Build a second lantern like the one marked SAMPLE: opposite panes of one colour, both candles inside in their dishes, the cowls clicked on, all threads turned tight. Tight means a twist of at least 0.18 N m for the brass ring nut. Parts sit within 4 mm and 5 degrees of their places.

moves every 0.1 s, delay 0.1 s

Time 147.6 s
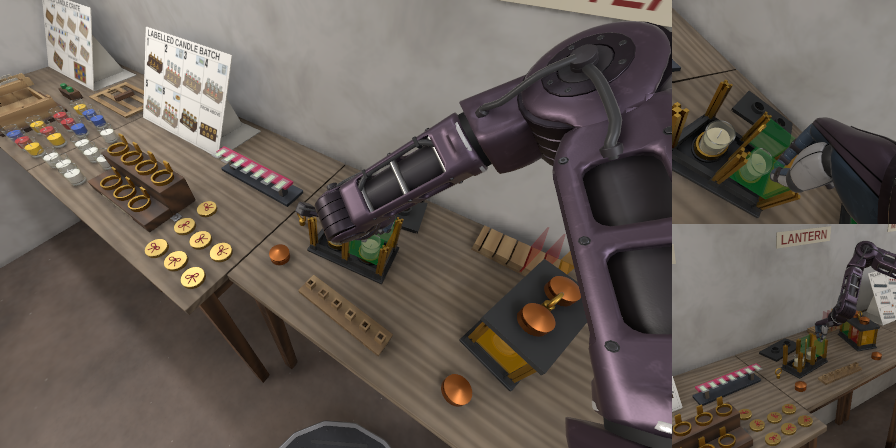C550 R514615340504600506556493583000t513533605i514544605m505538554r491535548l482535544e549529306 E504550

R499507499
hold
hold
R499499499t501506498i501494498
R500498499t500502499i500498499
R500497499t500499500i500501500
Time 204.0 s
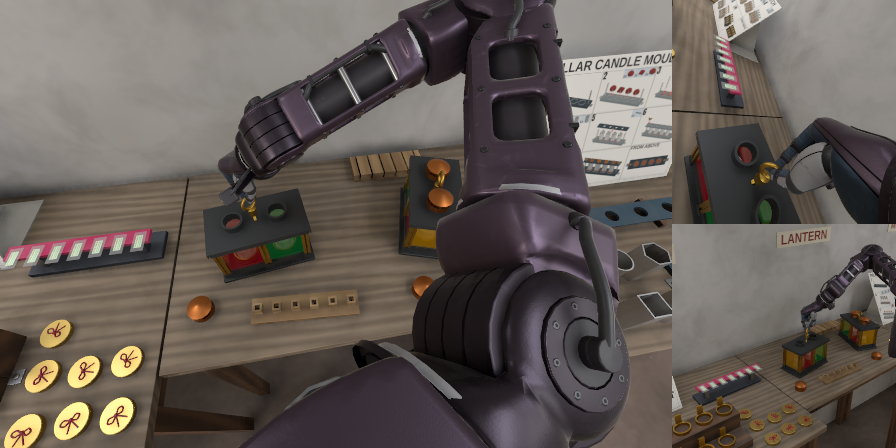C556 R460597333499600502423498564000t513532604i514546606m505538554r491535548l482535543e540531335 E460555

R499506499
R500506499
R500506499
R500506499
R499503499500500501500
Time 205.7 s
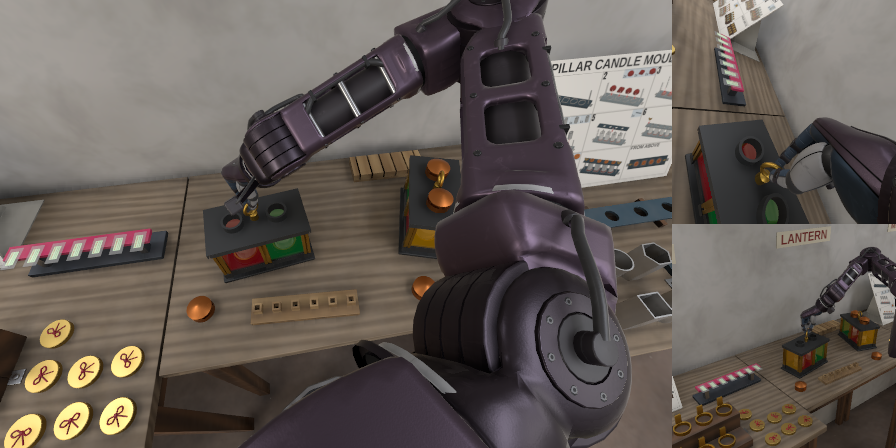C556 R460601333498600502423497564000t513531605i514547606m505538554r491535548l482535543e540534336 E460555

R500493499t500491499i499510499m500500502r500500501l500500501e503502499
R500490499500499500500t500479499i499522499m500501503r500498503l500500502
R502492500500493500500t500470500i499530500m500501504r500499505l500498504
R503495501500487499500i500524500m500499505l500499502
R505498502500483499500m500498505r500500502l501498503
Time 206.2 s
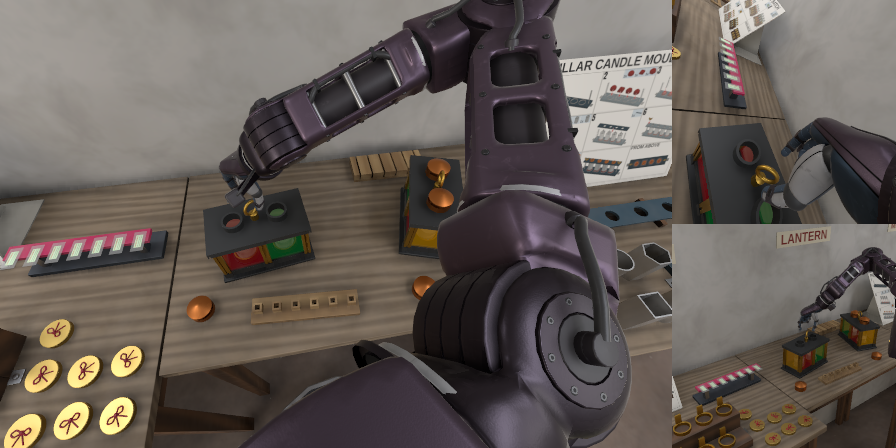C555 R460598333498600501420498560036t513507605i512573606m505538557r491534552l482534546e542534336 E460555

R505499502500482499500m500499504r500500502l501499502
R505499502500481500500l501499502
R505499502500482500500r500500502e515505496
R505499502500482499500r500500502l500500501e513505497
R505499502500482499500l500500501e511508498
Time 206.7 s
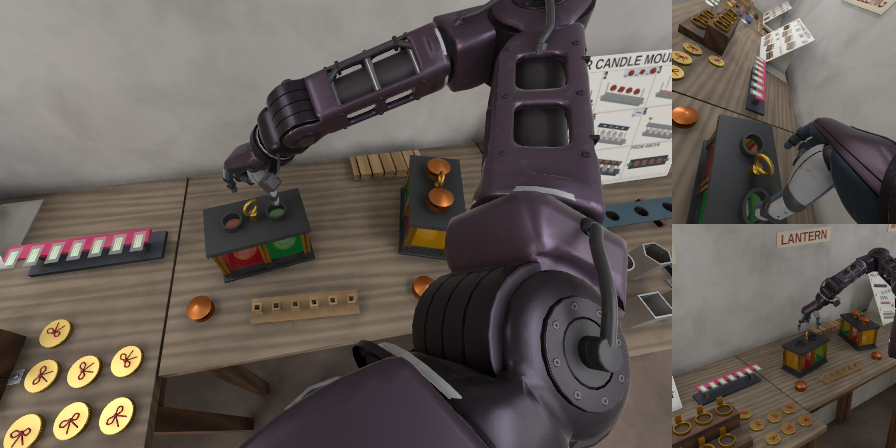C556 R463597334499600501405498533048t513498604i513580605m505537562r491534554l482532549e549534334 E460555

R504499502500481499500e509508499
R505499502500482500500
R505499502500482500500
R505499502500482499500
R504499502500482499500
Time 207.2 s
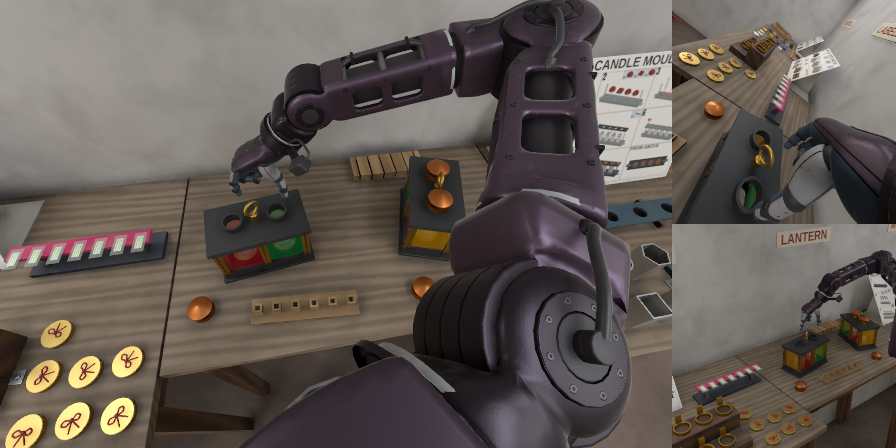C556 R466598336499600500400499502048t513498604i513580605m505537562r491534556l482532550e553538333 E460555

R504499502500483499500
R503499501500488500500
hold
hold
hold
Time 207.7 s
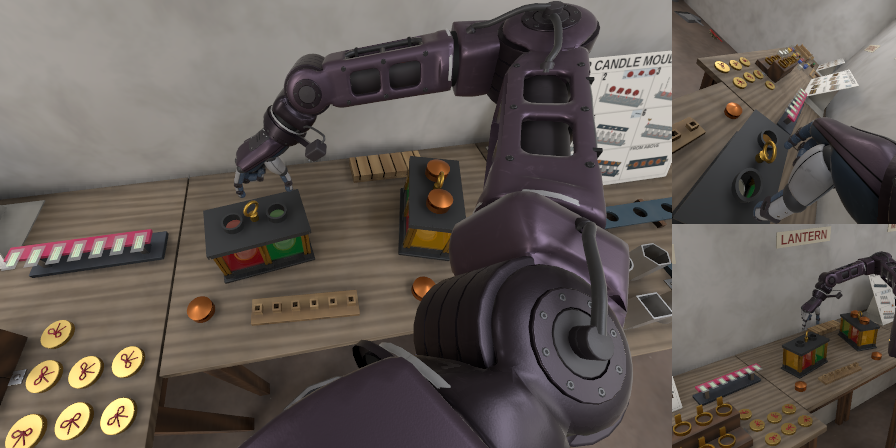C556 R467598337500600500402500482048t513498604i513580605m505537562r491534556l482532550e553540333 E460555

R499510499
R500518499
R500519499
R501513499
R506507502500498500500
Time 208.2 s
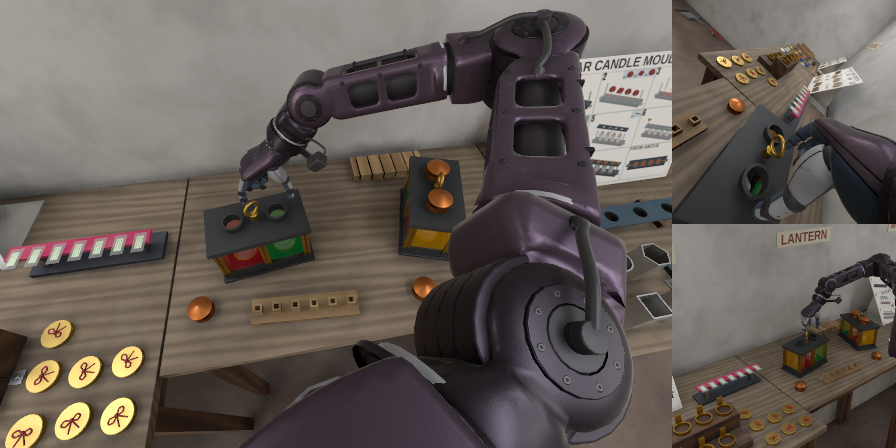C556 R467603337500600500402500482048t513498604i513580605m505537562r491534556l482532550e553542333 E460555

R512502505500495500500
R516500502500493500500
R516499494500493500500
R509500485500493500500
R500500481500493500500e499498500
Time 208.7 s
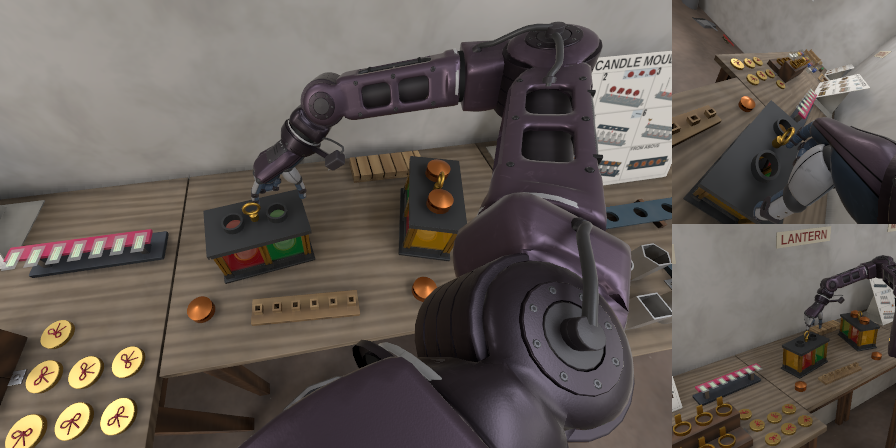C556 R473605337500600500403500474049t513498604i511582605m505537562r491534556l482532550e557544332 E460555

R488500484500492499500e488496505
R481500490500492499500i503501501e478494508
R478499502500492500500i502503500e478497508
R481500512500493500500i501505500
R489500519500493500500i501507499
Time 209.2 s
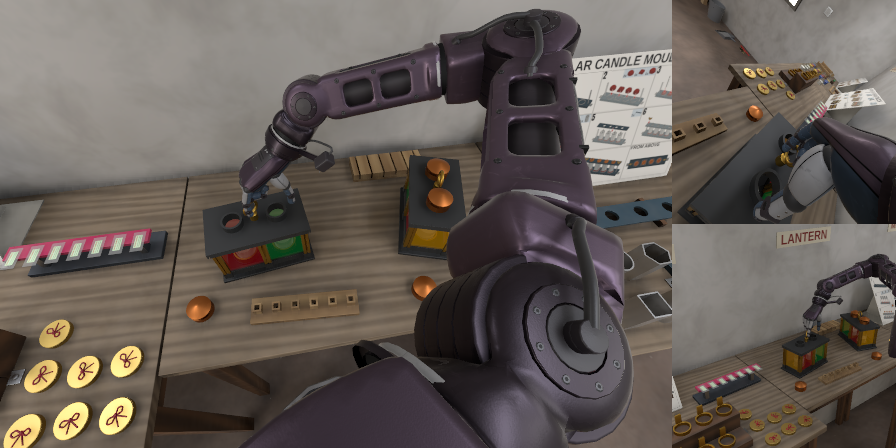C556 R467604334500600499408500462046t513498604i514575607m505537562r491534556l482532550e551542334 E460555

R499500521501493500500i499507498
R509500518501494501500i499504499
R516500512501494500500
R518500501500494500500i498496501
R516500491500493500500i498492501
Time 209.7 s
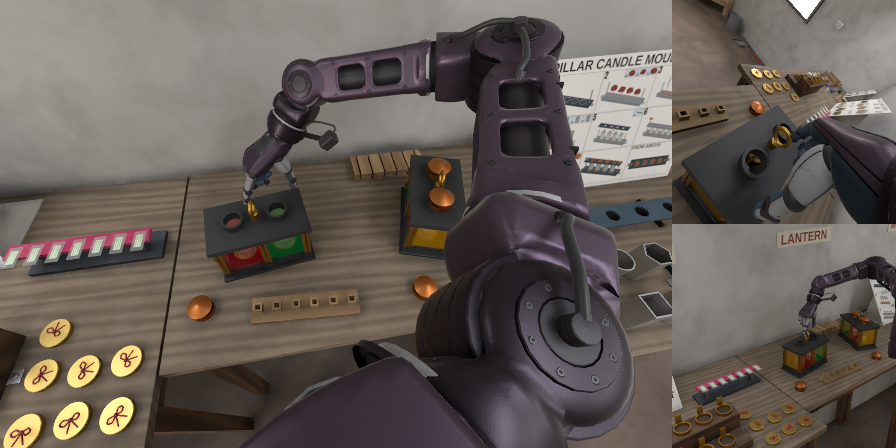C556 R470604341500600500413500451053t513498604i513589603m505537562r491534556l482532550e549544335 E460555

R508501483500493500500i500490502
R499501480500492499500i502492502
R487500484500492499500i503497501
R479500493500492499500i502501500
R478500504500493500500i502504499
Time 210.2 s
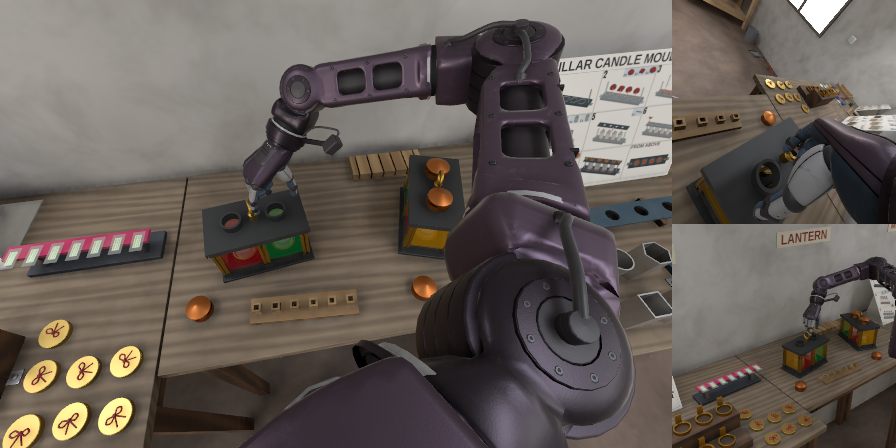C556 R469604335500600500419500441045t513498604i513574606m505537562r491534556l482532550e549545335 E460555

R482500514500493500500i500506499e478499505
R492500520501494500500i499508499
R501500521501494500500i498507499
R510500516501494500500i498503499
R516500509500493500500i498499500
